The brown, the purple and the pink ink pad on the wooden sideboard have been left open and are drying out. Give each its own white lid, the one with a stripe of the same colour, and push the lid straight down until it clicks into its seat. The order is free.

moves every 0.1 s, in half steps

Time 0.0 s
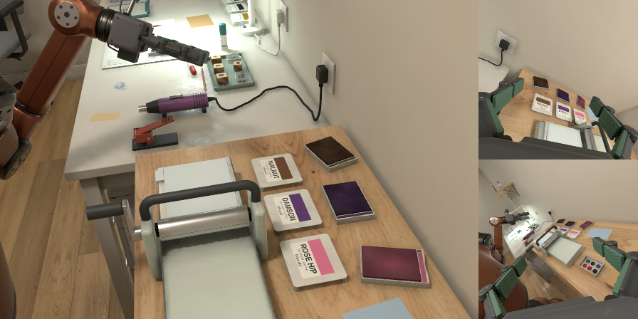C535 R463582297536533587588519456138e375616226 L478594470593536490504463407138e362636464

L500500500500500500465
L502504499504506501500
L510510494509516504500
L519518490515526508500
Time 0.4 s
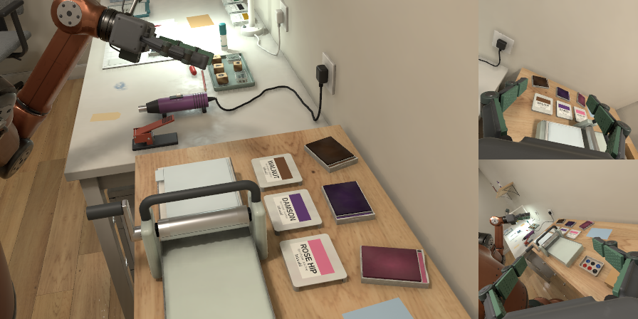C535 R463582297536533587588519456138e375617226 L479595470592538486500465406123e362636465

L529528488520534511500
L534534485522538513500
L537536484524540514500
L537536482524540514500
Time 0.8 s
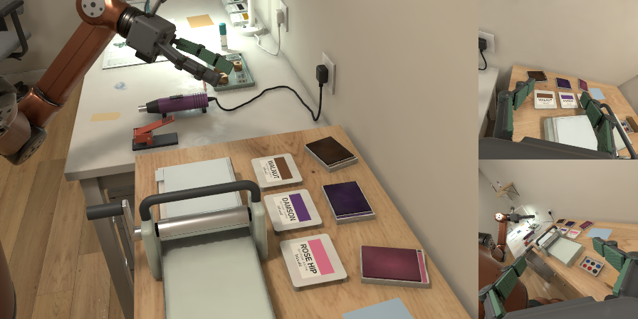C535 R463582297536533587588519456138e375617226 L485601467584547472480477405103e369632472

L537536482524540512500
L537536482524540512500
L537536484524540512500
L537538484524540514500
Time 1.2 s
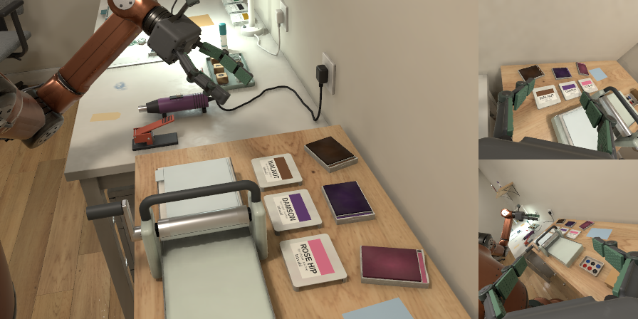C535 R463582297536533587588519456138e375617226 L491608464571557460459488410103e378627479

L537538484524538514500e565464538
L537538484525538514500
L535538483526540512500
L534538485524540512500
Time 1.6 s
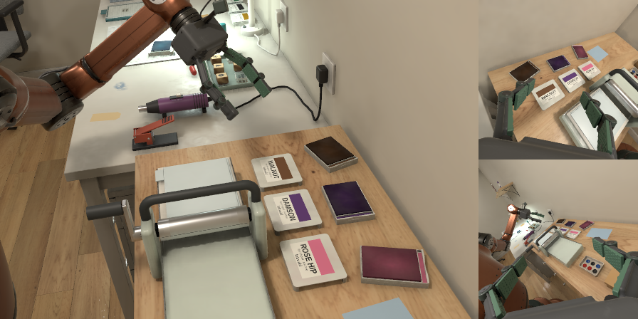C535 R463582297536533587588519456138e375617226 L498614461556569454439497421103e389620485

L532540487524540512500
L532542487524540514500
L530542486525540514500
L529542488524538512500
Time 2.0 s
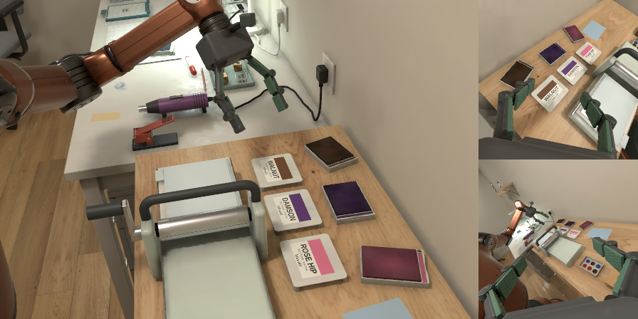C535 R463582297536533587588519456138e375617226 L503622459538579452421501438103e400613490

L527544490524538512500
L525546489524538512500
L521548490526540512500
L518550492526540512500
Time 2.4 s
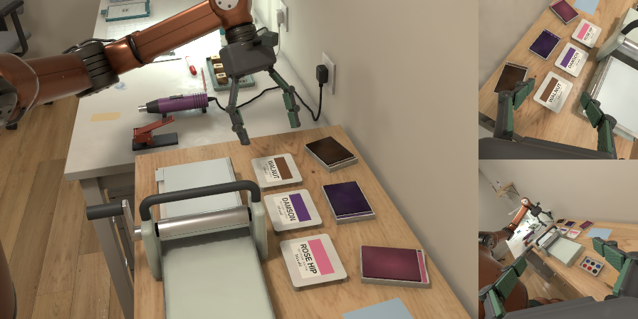C535 R463582297536533587588519456138e375617226 L508630457522588457409503459103e412606491

L513552495524540512500
L509546498522536511500
L504538499518530510500
L500524500513522507500
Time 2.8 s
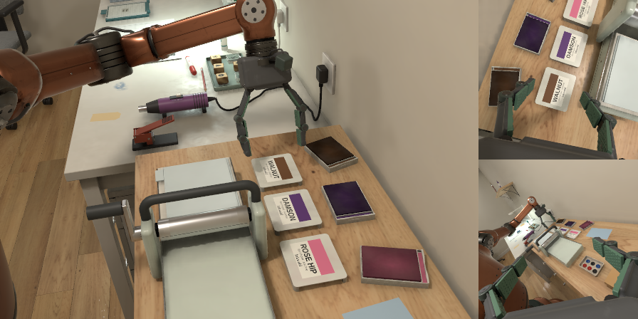C535 R463582297536533587588519456138e375617226 L509638457507594466402500479103e421600491

L498510500507512504500
hold
hold
L500504500
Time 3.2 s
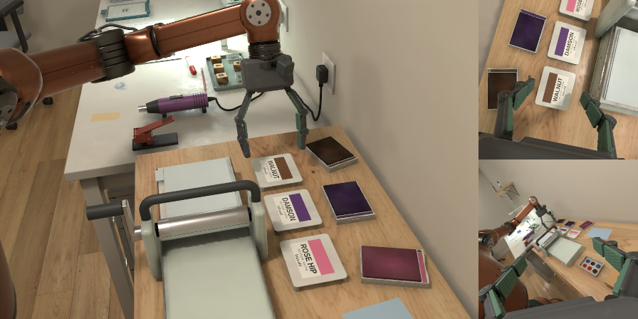C535 R463582297536533587588519456138e375617226 L509639457505594467401499483103e423598491

L502522500500500498500e495516497
L501544502e493526494
L501556502e489530493
L500558502e491526494
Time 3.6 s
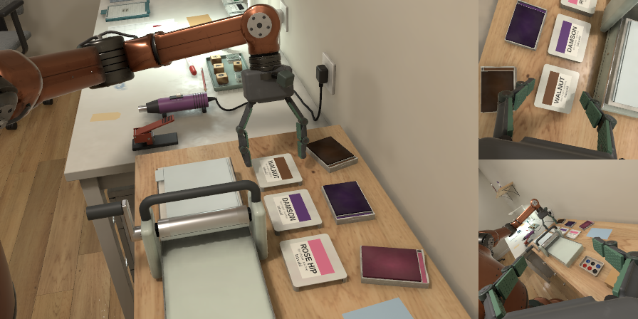C535 R463582297536533587588519456138e375617226 L509646457506594467401500483103e422601491

L500544500e493522494
L500532500
L500514500
hold
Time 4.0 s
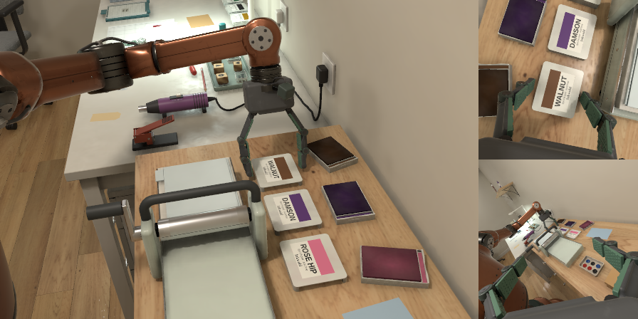C535 R463582297536533587588519456138e375617226 L510651457506594468401500483103e421604490

R498498500
L498500500500500498475
L500500500
hold
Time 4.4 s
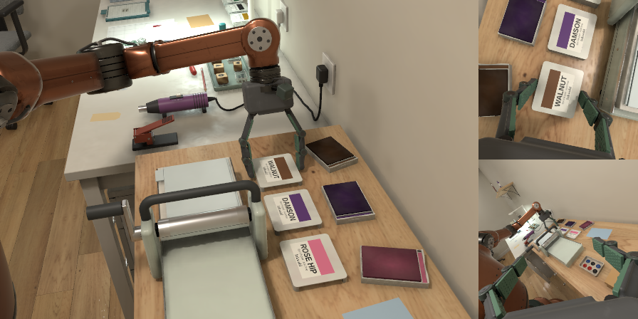C535 R463581297536533587588519456138e375616226 L509651457506594468401501483091e421605490

hold
L500500500
hold
L500498500
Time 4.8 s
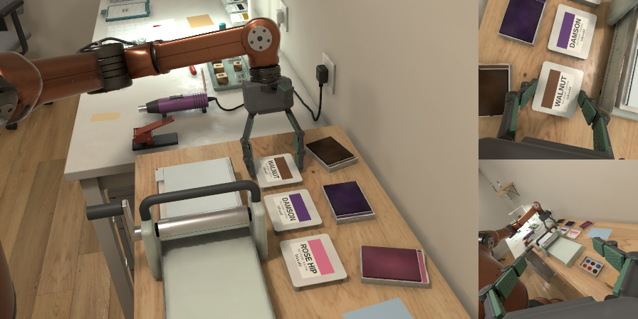C535 R463581297536533587588519456138e375616226 L510651457506594468401501483089e421605490

L500486500
L502470500500498500500
L511446505500492500500
L524436510500488500500
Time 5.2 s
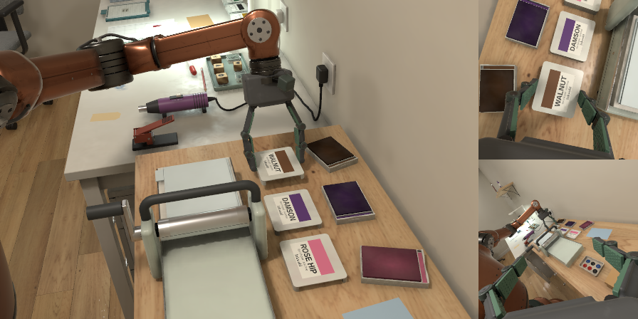C535 R463581297536533587588519456138e375616226 L511646458507594468402501481089e421603490

L537446517500484500500
L543468520500484500500
L533486516
hold
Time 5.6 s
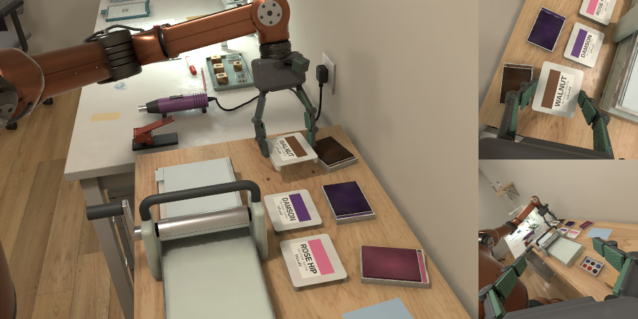C535 R463581297536533587588519456138e375616226 L517640461509594468404500473089e427598490

L506498501502498500500
L500498500
hold
L503500503
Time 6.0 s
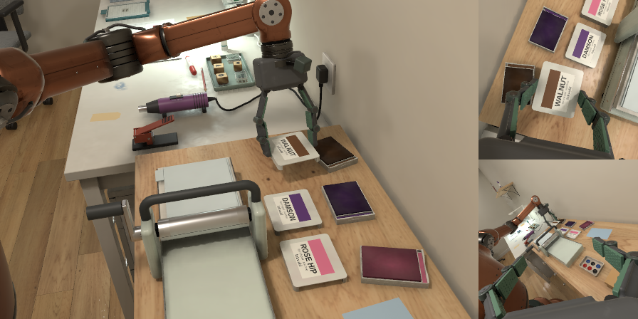C535 R463581297536533587588519456138e375616226 L517640461509595469404500472089e427598490

L525502514501494496500
L553506527501488494500
L583510542502484490500
L597514549505480489500e558498479
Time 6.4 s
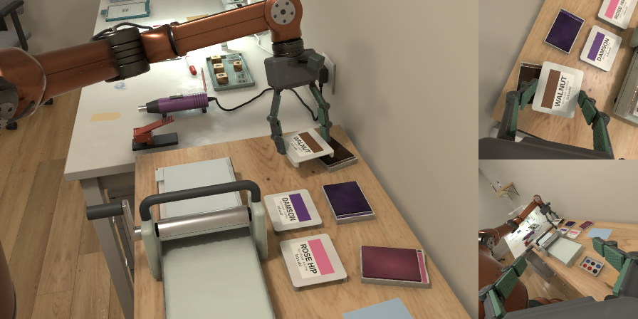C535 R463581297536533587588519456138e375616226 L527641465514594470406503466089e432597489

L588522545505480489500
L570528535504482491500
L541530520
L521526509
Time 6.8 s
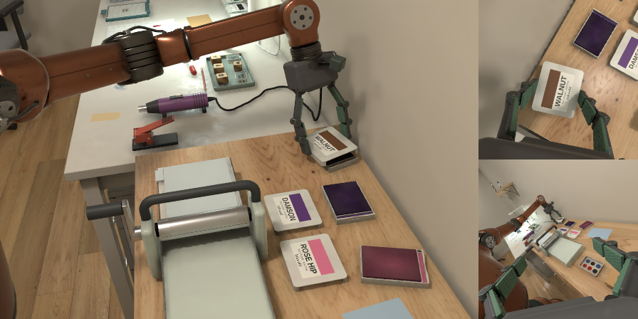C535 R463581297536533587588519456138e375616226 L538646471520594473410507458089e439598485

L508518502501498496500
L502512500
L501506502
L505502503
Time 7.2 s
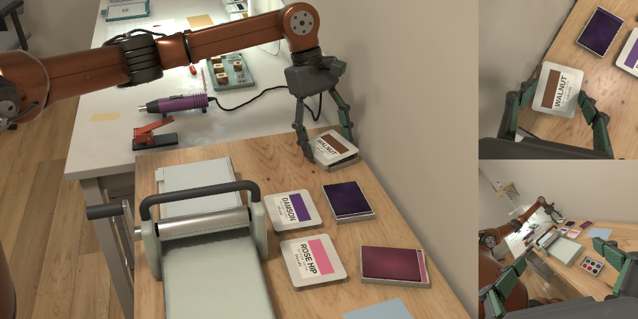C535 R463581297536533587588519456138e375616226 L539648471522594474410509457089e439599485

L506502501499500504500
L506502501496500507500
L504504499495500511500
L504506499495500511500
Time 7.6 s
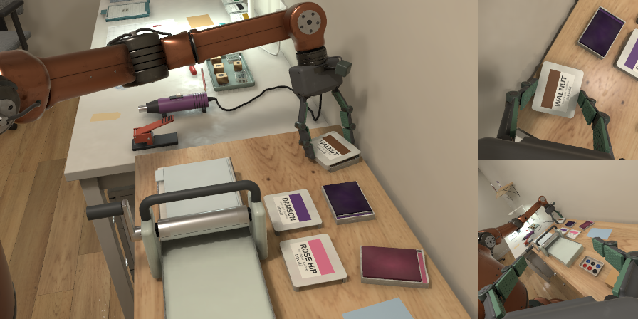C535 R463581297536533587588519456138e375616226 L540649472517594471410503457089e442598483

L502510499
L500514498
L498516500
L498520500500500500500
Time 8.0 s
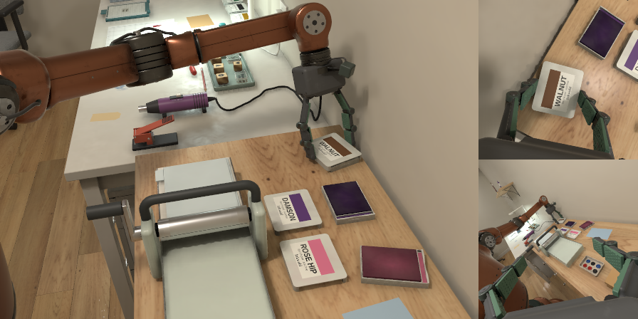C535 R463581297536533587588519456138e375616226 L541650471515594471410501457089e445598482

L498522500
L498520500
L498512500
L498504500
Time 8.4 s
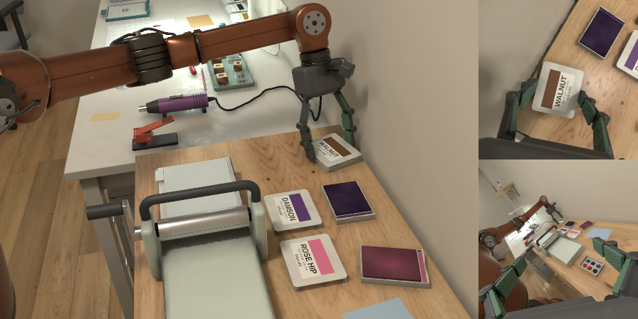C535 R463581297536533587588519456138e375616226 L541650471515594470410501457089e445598482

L498496500
L498492500
hold
L500492500
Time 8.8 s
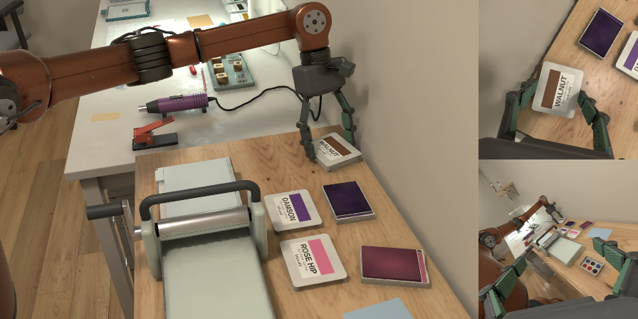C535 R463581297536533587588519456138e375616226 L540649471515594471410501457089e445597482

hold
hold
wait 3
L498496500
hold
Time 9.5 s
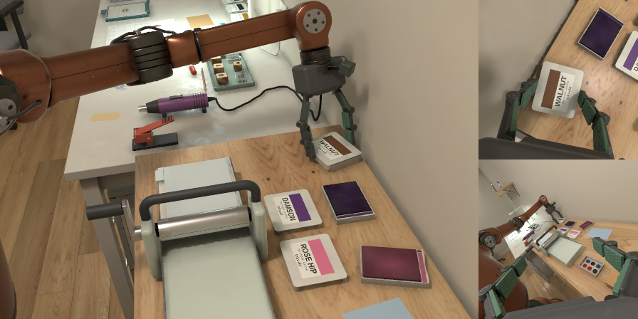C535 R463581297536533587588519456138e375616226 L540649471515594471410501457089e445597482

hold
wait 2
L500504500
L498508500
L498508500
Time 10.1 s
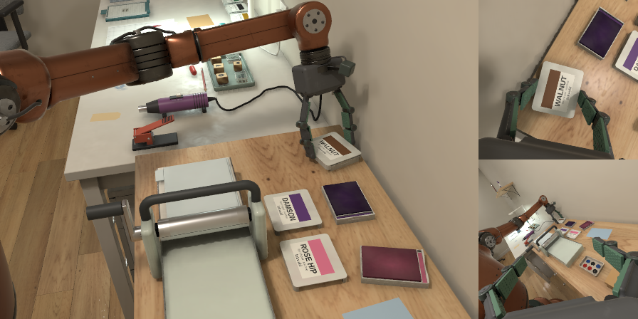C535 R463581297536533587588519456138e375616226 L540649471515594471410501457089e445597482

L498504500500500500514
hold
hold
L500500500
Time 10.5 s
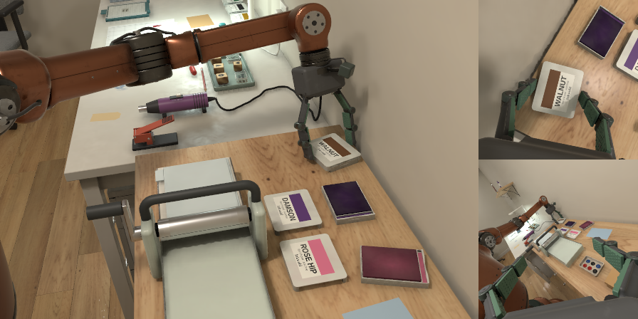C535 R463581297536533587588519456138e375616226 L540650471515594471410501457101e445598482

hold
hold
L500496500
L498478500
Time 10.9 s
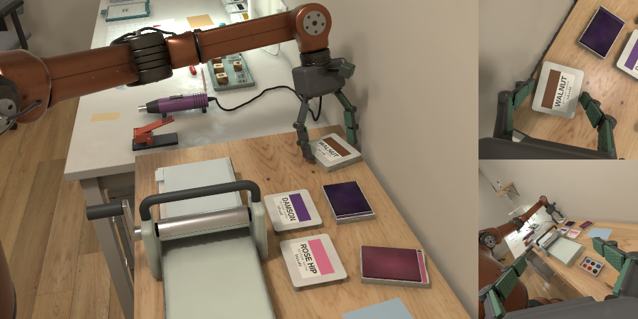C535 R463581297536533587588519456138e375616226 L540650471515594471410501457103e445598482

L497458495
L488442479500504500500
L477440456500508500500e489486510
L461456429500512500500e479502512
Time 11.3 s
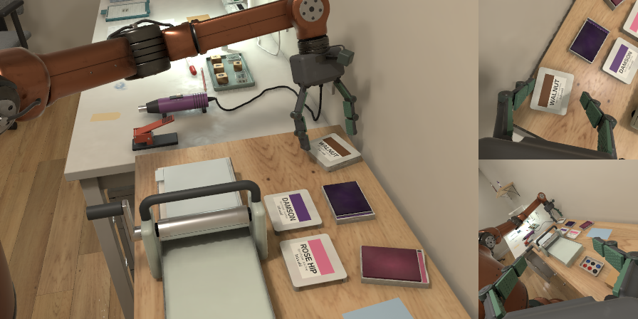C535 R463581297536533587588519456138e375616226 L538641467514594470408501460103e444594484

L451474411500514502500e473514510
L443490399500516502500e475516509
L440496394500518502500e478520505
L441500392500518502500
